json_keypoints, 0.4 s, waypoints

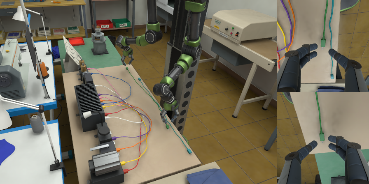R 106 -452 864, 1 -8 -100, 99 -17 3, 28, tips 0 -23 146, 12 22 146, -12 22 146. L 226 337 865, 5 7 -100, -93 35 -2, 28, tips 0 23 145, 12 -22 146, -12 -22 146. Base. Camera 915 1072 1768, -43 -69 -58, -86 50 4
{"right": {"points": [104.6, -441.8, 984.0, 82.3, -447.7, 863.8, 129.6, -455.7, 865.0], "thumb": [0.0, -23.2, 145.7], "index": [11.5, 22.0, 146.5], "middle": [-11.5, 21.7, 146.4]}, "left": {"points": [220.0, 328.7, 984.4, 203.9, 346.0, 864.3, 249.0, 328.9, 865.5], "thumb": [0.0, 23.4, 145.2], "index": [11.5, -22.0, 146.4], "middle": [-11.5, -21.9, 146.4]}, "base": [0.0, 0.0, 0.000]}

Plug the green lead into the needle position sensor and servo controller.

{"right": {"points": [103.1, -440.9, 952.0, 80.6, -447.2, 831.8, 128.2, -454.8, 833.0], "thumb": [0.0, -23.4, 145.5], "index": [11.5, 22.4, 146.4], "middle": [-11.5, 21.8, 146.3]}, "left": {"points": [218.2, 320.5, 952.0, 201.8, 337.5, 831.8, 247.2, 320.9, 833.0], "thumb": [0.0, 23.5, 145.2], "index": [11.5, -22.1, 146.3], "middle": [-11.5, -22.0, 146.3]}, "base": [0.0, 0.2, 0.000]}
